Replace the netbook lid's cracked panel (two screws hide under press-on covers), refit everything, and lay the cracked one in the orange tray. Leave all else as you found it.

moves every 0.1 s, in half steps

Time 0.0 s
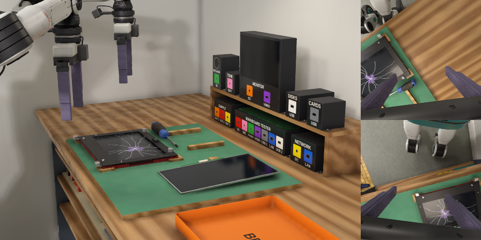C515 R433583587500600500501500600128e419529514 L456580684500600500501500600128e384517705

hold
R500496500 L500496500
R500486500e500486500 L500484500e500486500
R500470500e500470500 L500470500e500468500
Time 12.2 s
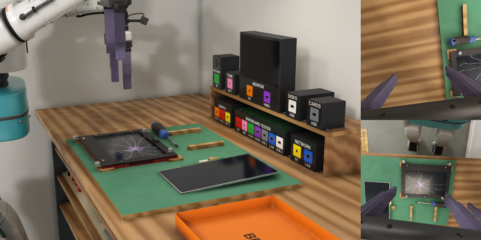C515 R457552617500600500470500595128e466498544 L450587695500600500539500408128e383528728

R519568528495554528460 L540534433500500500460e561498479
R526582536496562535460 L549542423501500502460
R523578538501564534500 L548538424
R521576540506564532500 L546538422499500498460
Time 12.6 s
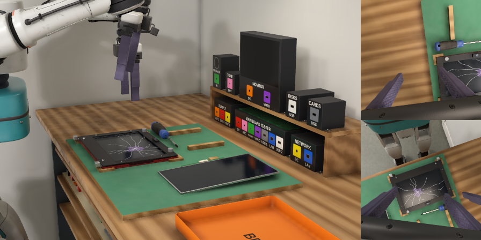C515 R462568624476597503515500599111e471510548 L460595679499600501539501408088e399529722

R524576540511562530460 L546538422499500498460
R527576543515562529460e516562467 L546540422499500498465
R530576546517564528460e512562463 L543536428
R530574546521564527460e510568457 L526522456
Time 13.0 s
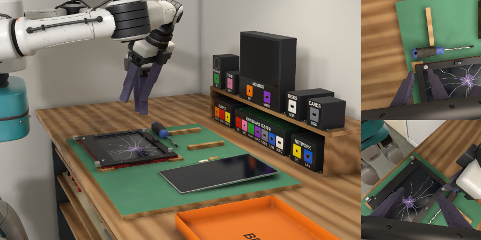C515 R468586634461588528560501580088e475525542 L470604662499600500539500408036e413533711

R532572546525562523460
R534572548528562520460 L500500500
R534566545527558516460
R522538526518536508460
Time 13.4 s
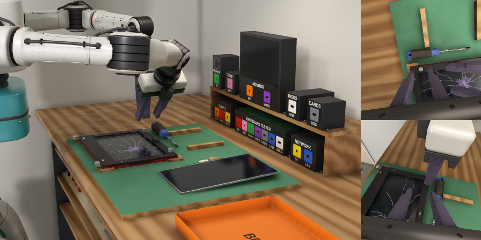C515 R475602644469573561590501545048e475540532 L471605660500600500539500408036e415533710

R508510509508512501460
R501498502502502499469
hold
hold
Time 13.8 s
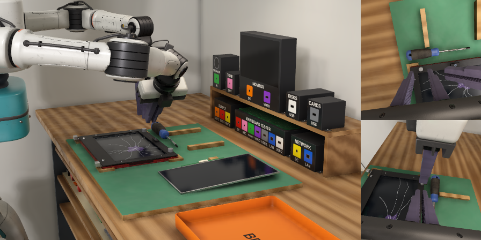C515 R477603645472571565592501539006e474542530 L471605660500600500539500408036e414533710

hold
hold
hold
R498522501 L500520500
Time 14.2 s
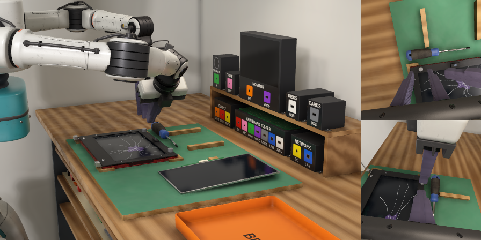C515 R477603645472571565592500539000e474542530 L471605660500600500539500408036e414533710

R498544501 L500542500
R498546501 L500546500
R501534502502500499500 L501534502
R500526500 L500526500
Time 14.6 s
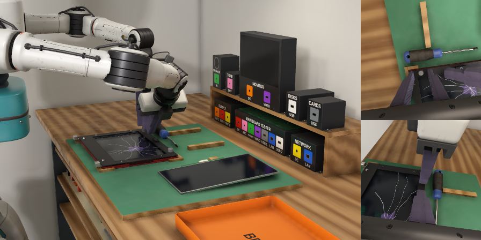C515 R476612645472571565592500540000e474547531 L471614661500600500539500408036e415537710

R500520500 L500520500
R500512500 L500512500
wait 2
L500500500500500500464
hold
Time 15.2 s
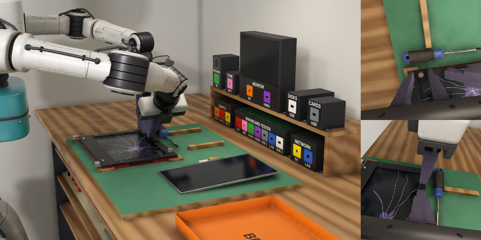C515 R476614645472570565592500540000e474548532 L471616661500600500539500408036e415539710

hold
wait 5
R500504500
R498508501
R500510503 L500496500
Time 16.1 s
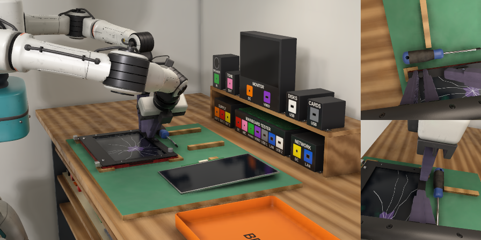C515 R476614645472570565592500540000e474549531 L471616660500600500539500408013e415539710

R498514504 L500492500
L500488500
L500486500
L500494500
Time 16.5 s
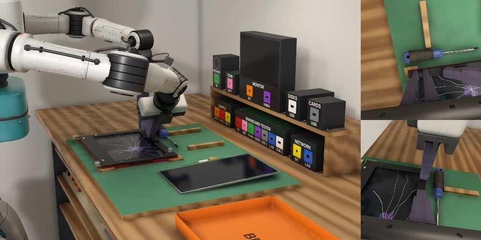C515 R476614645472570566592500540000e474549532 L471614660500600500539500408013e415538710

hold
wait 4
L503502503
hold
hold
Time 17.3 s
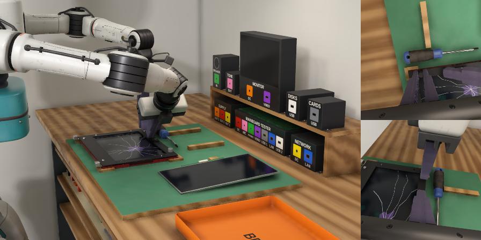C515 R476614645472570566592500540000e474549532 L471614661500600500539500408013e415538710

hold
R500500500 L501496502
R503484492 L501486502
R518468460499502498500 L501466502
R533462429496504498536e496462437 L507450505
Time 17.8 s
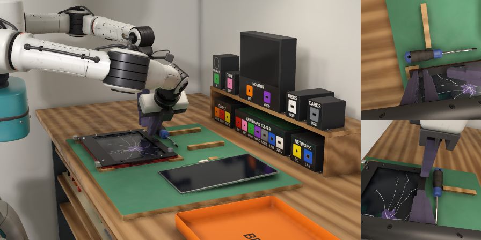C515 R478611641473571565592500539000e474546528 L471611661500600500539500408013e414536710

R538472425482518495500e498438449 L526464520
R534486436468534491500 L546490540
R532492445455544491500 L559508555
R531494447448550492500 L563520559
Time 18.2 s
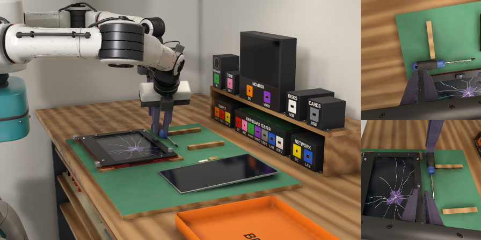C515 R486607626490585552599501517028e473530521 L480607669499600500539500408013e417535708

R528496447446552496500 L553528549
R526496445446554502500 L537536534
R524492445446554508500 L520544517
R518490450448550511500 L507546505
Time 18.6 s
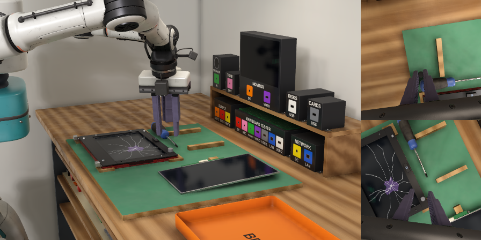C515 R491605614503599514597501476036e473515535 L489614676499600500539500408013e420539705

R508494469470530508500 L500538500
L500524500500500500513
R499500498498500501500
L500502500
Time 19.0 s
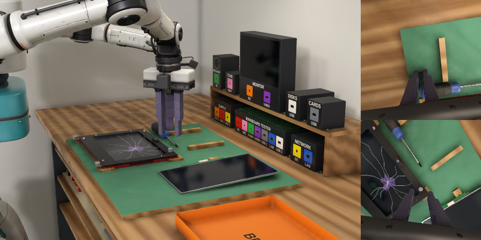C515 R492604610500600500593500463036e473513541 L489620676500600500539500408013e420541704

hold
hold
hold
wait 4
L499498498
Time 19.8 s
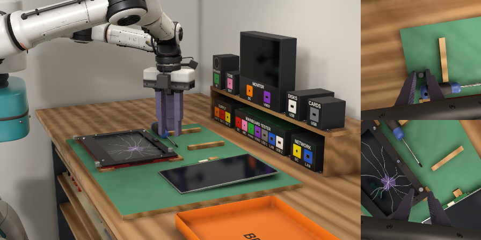C515 R492605610500600500593500463036e473513541 L489620676500600500539500408026e420541704

hold
hold
hold
R500522500 L500490500
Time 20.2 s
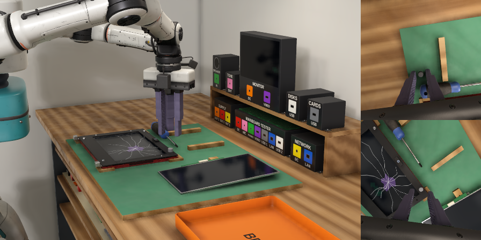C515 R492605610500600500593500463036e473513541 L488619676500600500539500408026e420541704

R500544500 L500478500
R500544500 L500462497502504499500
R500534500e502510511 L499452490503510495474
R500526500 L500458473504526486500
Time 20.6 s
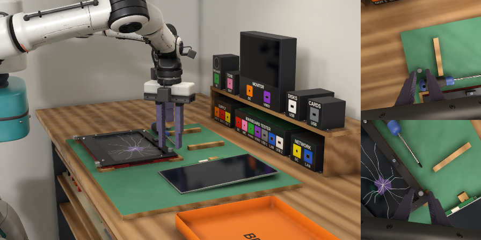C515 R492614610500600500593500463036e473517543 L489611674504600501533500406026e419537705

R500520500500500500464 L502476456504542480500
R500512500 L502488445505554475500
L501494438503560470500e479494521
L500496433498560470500
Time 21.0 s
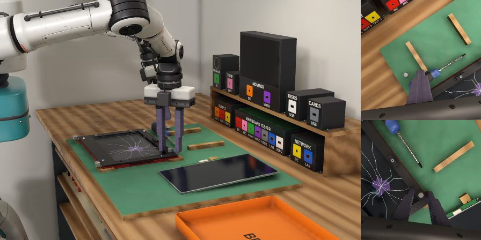C515 R492616610499600500593501463030e474518544 L489608662524597498491500400000e415535710

L500494431493560471500
L501494428491562471500
L498494428488562471500
L496494429483560472500
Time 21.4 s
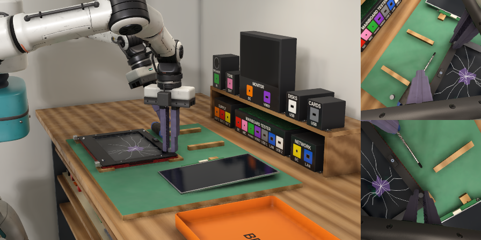C515 R492616610499600500593500463013e474518544 L488607646539589476447500415000e409539714

L495492427480560475500
L494492426479560479500
L491496429479558482500
L491504441480550486500
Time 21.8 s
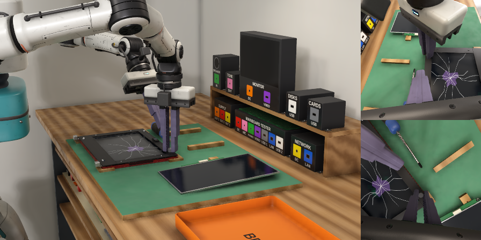C515 R492616610499600500593500463013e474518544 L486605630534576445416500446000e406546716

L492516457484538490500
L493530474489524494500
L495540486495512497500
L498536494
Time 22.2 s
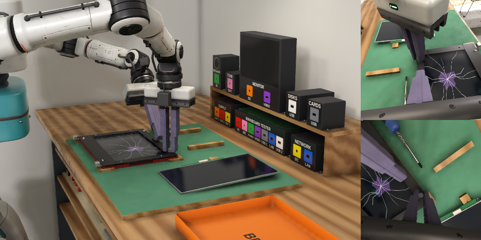C515 R492616610499600500593500463013e474518544 L485612625528571435408500461000e407554713

L500524500
L501514502
L500504500
hold
hold
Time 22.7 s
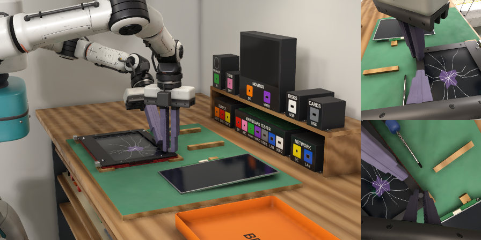C515 R492616610499600500593500463013e474518544 L485615625528571435408500460000e407556713

L500504500
L502508499
R500496500 L500510497
R500492500 L502514496
R500488500
R500486500
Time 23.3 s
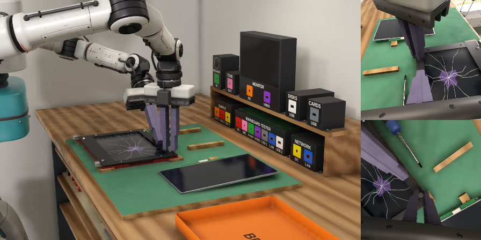C515 R492614610500600500593500463013e474518544 L485615625528571435408500460000e407556713

R500492500
hold
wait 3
R502504499
hold
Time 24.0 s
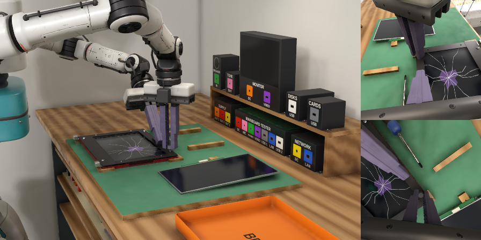C515 R492614610500600500593500463013e473517544 L485615624528571435408500460000e407556712

R503502500
hold
hold
R502496499 L500500500
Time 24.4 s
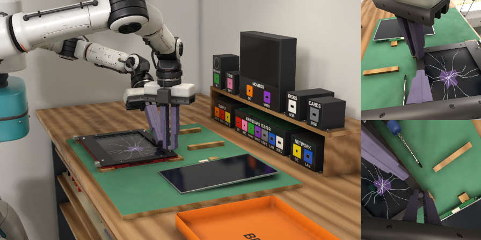C515 R492614610500600500593500463013e473518544 L485615624528571435408500460000e407556712

R506490500 L497484508
R525484507 L480468541e470476529
R550484515 L461458577503500500540e444468546
R577500521 L443460587514500507540e442458546
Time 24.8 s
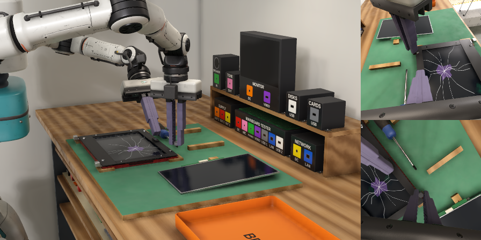C515 R498611611499600500593501463013e474518546 L481609634528572436408500460000e400552718

R592518523 L432462580525502513540e455444537
R578532519500502497500 L423464576533502516540
R554538514 L416464574537500518540
R529530509 L413462574540500518523
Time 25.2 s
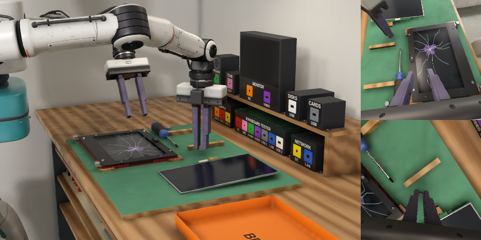C515 R515617615499600500593501462013e473529557 L465600651520587454408500460046e390540726

R510522502500500497513 L414462575540502518500
L414462575540500518500
R500506500 L415460577540500518500
L415458577540500521500e480460504
